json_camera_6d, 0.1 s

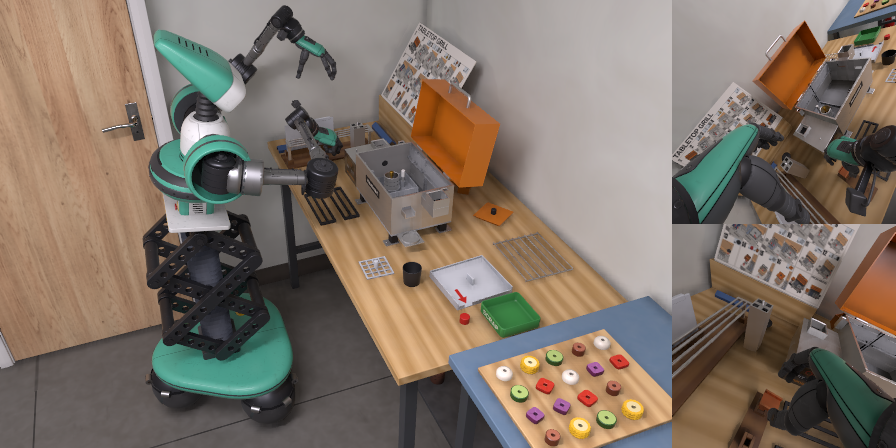R -38 -257 2304, -3 64 77, 96 -18 20, 46, tips 15 16 125, 23 77 126, 6 77 126, -10 40 66, -21 39 60. L -71 -507 2196, 3 81 58, -99 -6 13, 96, tips 15 12 123, 21 -106 124, 4 -106 125, -13 -107 122, -28 -104 102. Base. Camera 1265, -4 -81 -58
{"right": {"position": [-0.038, -0.257, 2.304], "rotation": [-0.266, -0.744, 0.613, 0.963, -0.182, 0.196], "gripper": 0.046, "thumb": [0.015, 0.016, 0.125], "index": [0.023, 0.077, 0.126], "middle": [0.006, 0.077, 0.126], "ring": [-0.010, 0.040, 0.066], "little": [-0.021, 0.039, 0.060]}, "left": {"position": [-0.071, -0.507, 2.196], "rotation": [-0.138, 0.580, -0.803, -0.990, -0.057, 0.130], "gripper": 0.096, "thumb": [0.015, 0.012, 0.123], "index": [0.021, -0.106, 0.124], "middle": [0.004, -0.106, 0.125], "ring": [-0.013, -0.107, 0.122], "little": [-0.028, -0.104, 0.102]}, "base": [0.000, 0.000, 0.000]}

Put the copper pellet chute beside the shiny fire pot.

{"right": {"position": [-0.038, -0.252, 2.307], "rotation": [-0.266, -0.744, 0.613, 0.963, -0.182, 0.197], "gripper": 0.046, "thumb": [0.015, 0.016, 0.125], "index": [0.023, 0.077, 0.126], "middle": [0.006, 0.077, 0.125], "ring": [-0.010, 0.040, 0.066], "little": [-0.021, 0.039, 0.059]}, "left": {"position": [-0.071, -0.507, 2.196], "rotation": [-0.138, 0.580, -0.803, -0.990, -0.057, 0.129], "gripper": 0.096, "thumb": [0.015, 0.012, 0.123], "index": [0.021, -0.106, 0.124], "middle": [0.004, -0.106, 0.125], "ring": [-0.013, -0.107, 0.122], "little": [-0.028, -0.104, 0.102]}, "base": [0.000, 0.000, 0.000]}
